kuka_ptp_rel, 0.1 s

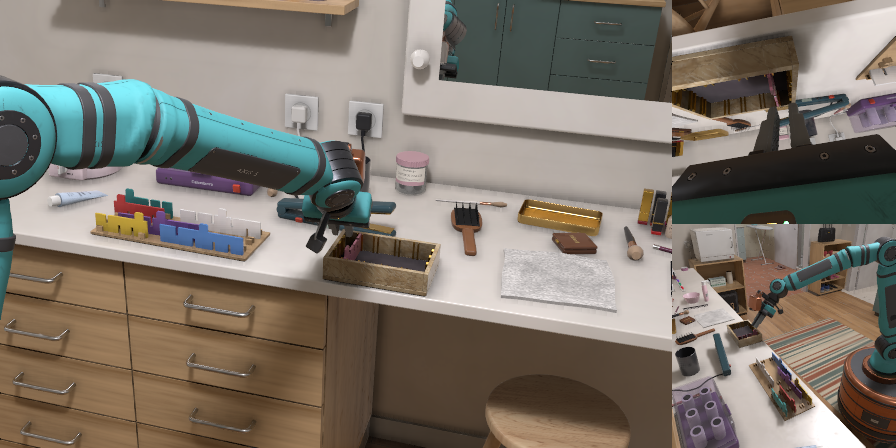R joints 12 12 102 42 35 -61, 879 -85 97, 65 26 -72, -36 93 1, 14. Camera -255 -737 690, 79 46 -41, 52 -85 3

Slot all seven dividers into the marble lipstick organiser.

PTP_REL {A1 -0.13, A2 0.59, A3 -0.75, A4 1.47, A5 2.91, A6 -4.16}
